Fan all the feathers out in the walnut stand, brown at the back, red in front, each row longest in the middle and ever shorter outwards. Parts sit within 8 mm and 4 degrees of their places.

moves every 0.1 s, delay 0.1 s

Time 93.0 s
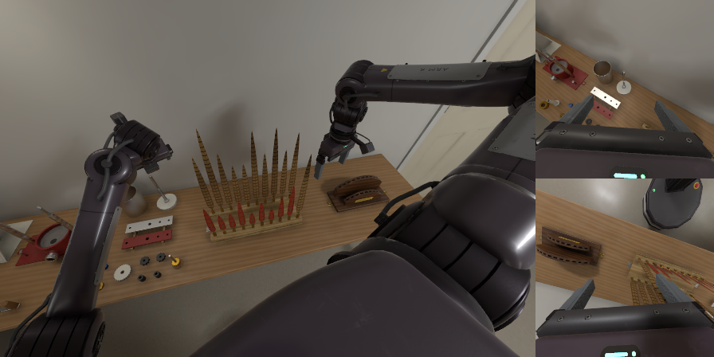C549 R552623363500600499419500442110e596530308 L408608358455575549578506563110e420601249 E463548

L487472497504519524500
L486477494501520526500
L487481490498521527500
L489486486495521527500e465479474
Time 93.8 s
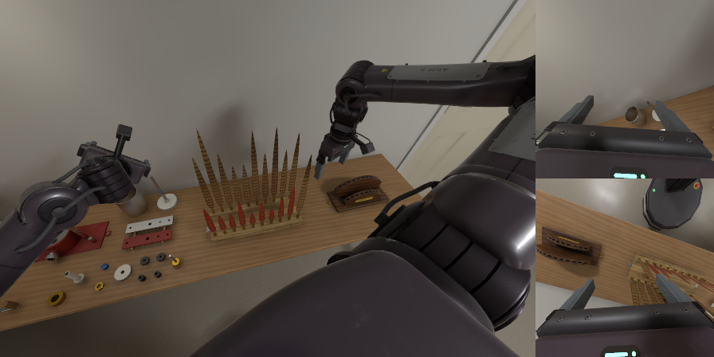C549 R552623363500600500419500442110e597530308 L399593350455539580573568508110e387584228 E463548

L498481487499511504500e483456485
L497478490500507498500e489455490
L495476490501504494500e493457490
L492477486500501491500e495459488
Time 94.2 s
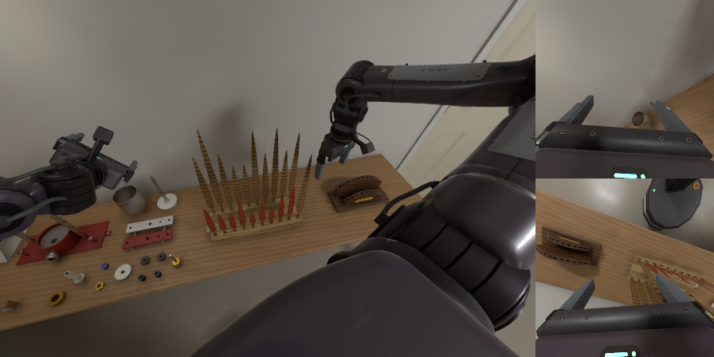C549 R553623363500600500419500442110e597530308 L398584345466537586570571497110e379564219 E463548

L489479483499499490500e496461489
L486480480499496490500e499464487
L483482476498494489500e501466485
L482482474497493488500e503466484
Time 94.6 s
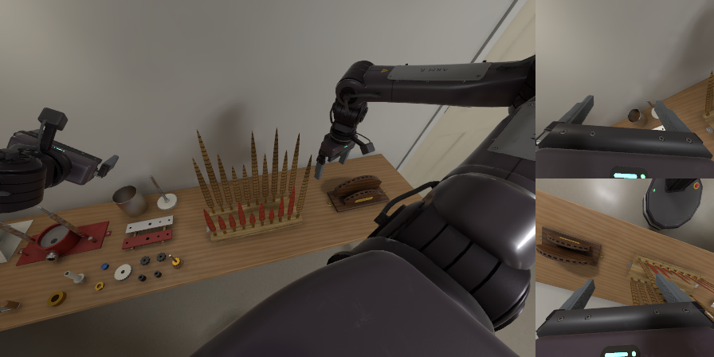C549 R553624363500600500419500442110e597530308 L393576338469543585580560498110e377547213 E463548

L481483472497491488500e504471483
L480484471498489488500e505474482
L480485469498488488500e505478481
L481486468498488488500e506480481
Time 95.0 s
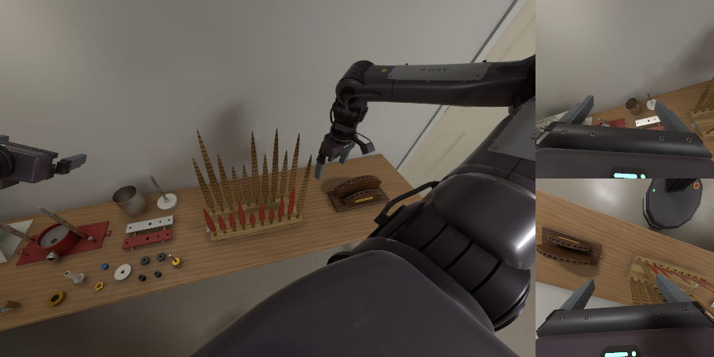C549 R553623363500600500419500442110e597530308 L384569327466552578589545509110e378534204 E463548

L482487467499487488500e507481481
L483488467500486488500e507484482
L485489468500486488500e506487483
L488490469500487488500e506490485
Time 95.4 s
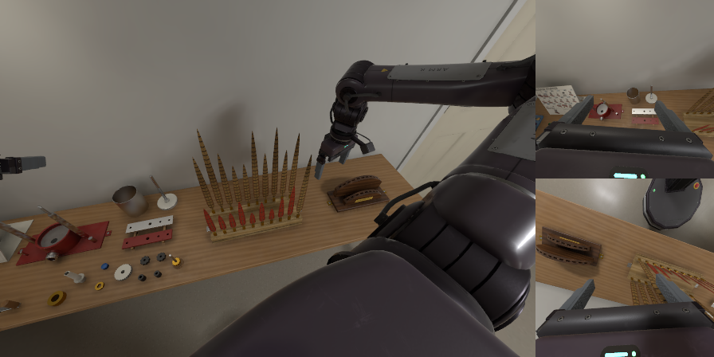C549 R553623363500600500419500442110e597530308 L376563313462560570592528526110e381526194 E463548

L490491471500487489500e506491486
L491492473501488490500e506492487
L492493475501489491500e506493488
L494494477501490492500e505495490
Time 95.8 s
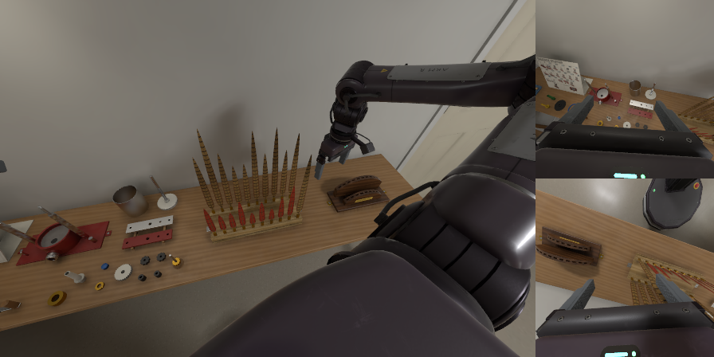C549 R553623363500600500419500442110e597530309 L372560301459566563589513544110e383522187 E463548

L495495480501491493500e504496492
L496496483501492494500e503497494
L497497486500494495500e503497495
L498497489500495496500e502497497
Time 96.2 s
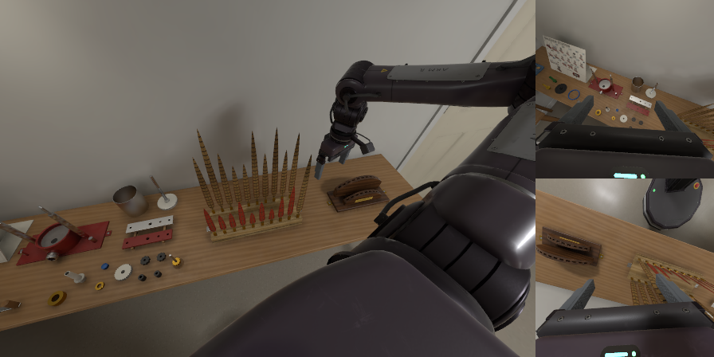C549 R553623363500600500419500442110e597530309 L370558294459570559583503555110e385521182 E463548

L499498492500496497500e501498498
L500499495e501498499
hold
hold
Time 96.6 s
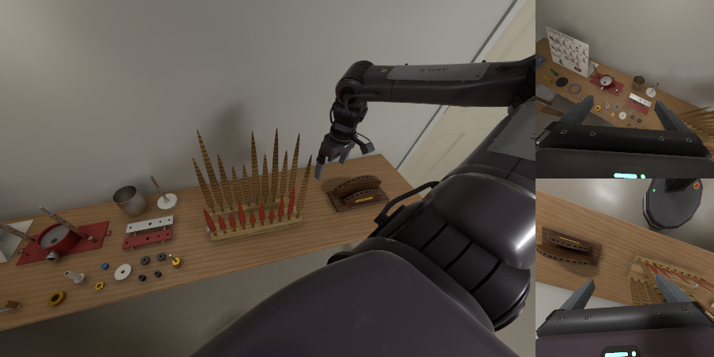C549 R553623363500600500419500442110e597530309 L369558291458571557581500559110e386520180 E463548

hold
hold
L500499497
hold
L500499497501500500500
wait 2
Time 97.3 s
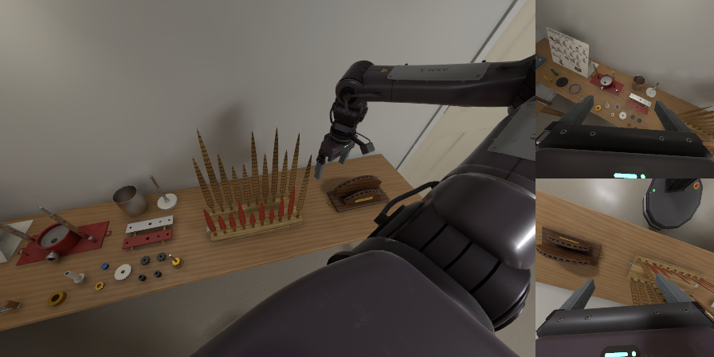C549 R553623363500600500419500442110e597530309 L369558291458571557581500559110e386520180 E463548

hold
L500499499500500500460
L500499499500500500460
L500499498500500500460
hold
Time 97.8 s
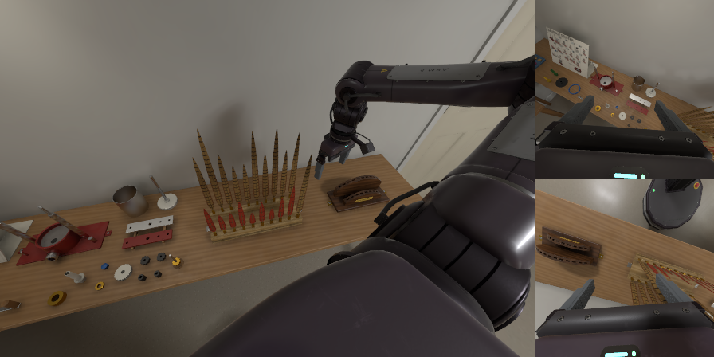C549 R553623363500600500419500442110e597530309 L369557291458571557581500559110e386520180 E463548

L500500498500500500460
L500500498500500500460
L500500498500500500460
L500499498500500500474
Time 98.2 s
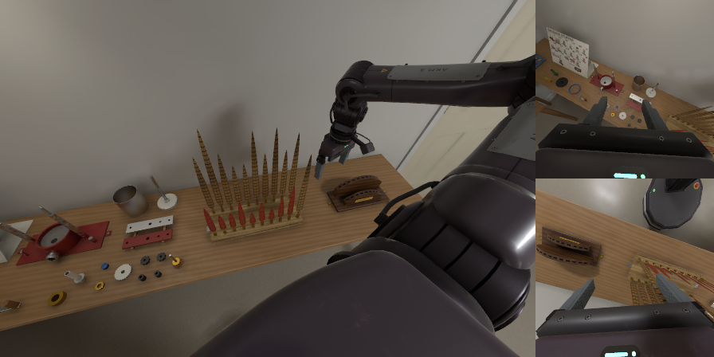C549 R553623363500600500419500442110e597530309 L369557291458571557581500559054e386520180 E463548

hold
hold
hold
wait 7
R502499490500500500460e501493495
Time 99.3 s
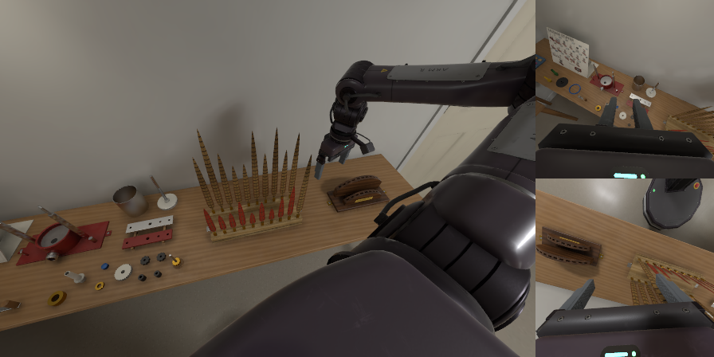C549 R553623363500600500419500442110e597530309 L369557291458571557581500559028e386520180 E463548

R505499479500500500460e503487488
R509498465500500500460e508482477
R511498456
R509499461
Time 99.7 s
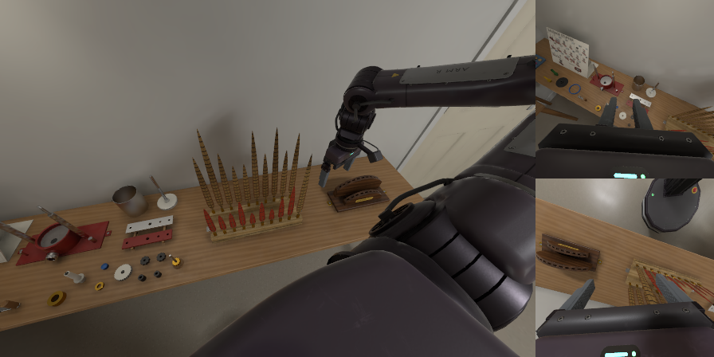C549 R555623353500600500419500442109e599524302 L369557291458571557581500559028e386520179 E463548

R506499474500500500460
R503500488500500500460
R501500496500500500460
R500500500499500500467
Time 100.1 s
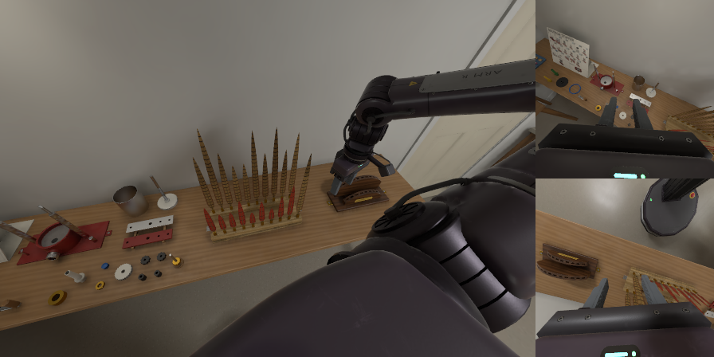C549 R557623344500600500419500442051e600519294 L369557291458571557581500559028e386520180 E463548

hold
R500499498500500500500 L501499498
hold
B497495496
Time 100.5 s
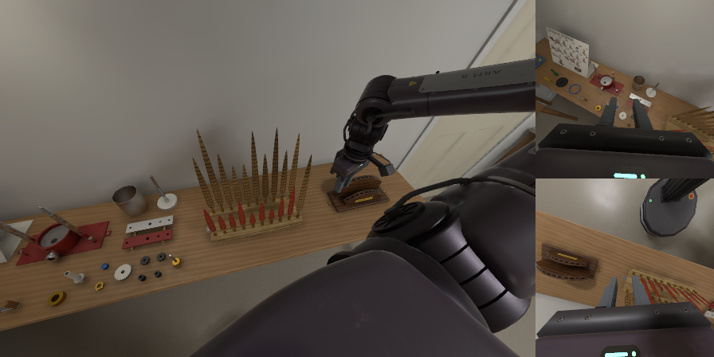C549 R557623344500600500419500442026e601519294 L369557291458571557581500559028e386520180 E463548

B493486488
B488475479
B483466471
B478458465
